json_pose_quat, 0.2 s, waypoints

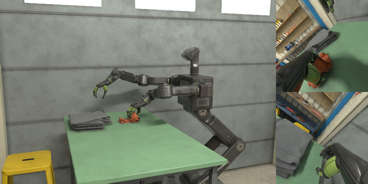R 727 -188 978, 17 2 -98, 98 3 17, 40, tips 15 19 125, 21 74 126, 4 74 125, -13 75 122, -28 76 109. L 502 -10 846, 26 3 -96, -96 -9 -26, 26, tips 16 -33 121, 21 -71 125, 4 -76 124, -12 -77 122, -28 -78 109. Base. Camera 903 1821 1329, -23 -96 -16, -97 23 0
{"right": {"position": [0.727, -0.188, 0.978], "rotation": [0.057, 0.692, 0.717, 0.067], "gripper": 0.040, "thumb": [0.015, 0.019, 0.125], "index": [0.021, 0.074, 0.126], "middle": [0.004, 0.074, 0.125], "ring": [-0.013, 0.075, 0.122], "little": [-0.028, 0.076, 0.109]}, "left": {"position": [0.502, -0.010, 0.846], "rotation": [0.099, -0.733, 0.667, -0.088], "gripper": 0.026, "thumb": [0.016, -0.033, 0.121], "index": [0.021, -0.071, 0.125], "middle": [0.004, -0.076, 0.124], "ring": [-0.012, -0.077, 0.122], "little": [-0.028, -0.078, 0.109]}, "base": [0.000, 0.000, 0.000]}

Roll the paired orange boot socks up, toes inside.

{"right": {"position": [0.728, -0.187, 0.978], "index": [0.021, 0.074, 0.125], "little": [-0.028, 0.075, 0.109]}, "left": {"rotation": [0.101, -0.733, 0.667, -0.089], "gripper": 0.000, "thumb": [0.017, -0.049, 0.116], "index": [0.021, -0.059, 0.123], "middle": [0.004, -0.068, 0.123], "ring": [-0.012, -0.069, 0.122], "little": [-0.028, -0.071, 0.109]}}
